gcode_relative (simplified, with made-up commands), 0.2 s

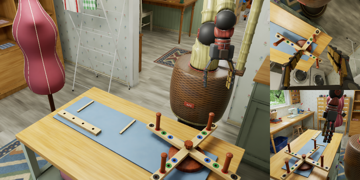R 333 162 323, 18 11 -98, -47 88 1, 90. Camera 1309 325 875, -72 -44 -54, -52 85 0

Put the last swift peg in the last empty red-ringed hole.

M2
